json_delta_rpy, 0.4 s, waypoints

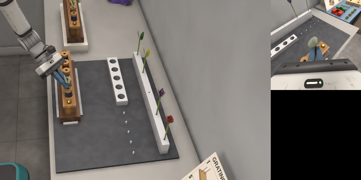R 500 18 164, 57 -51 -64, -67 -74 0, 4. Base. Camera 481 -999 1154, 21 68 -70, 98 -20 9

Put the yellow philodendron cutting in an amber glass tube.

{"arm": {"position": {"x": 0.1, "y": 0.1, "z": -1.1}, "rotation": {"roll": 0.3, "pitch": 0.4, "yaw": 0.0}, "grip": 0.16}}
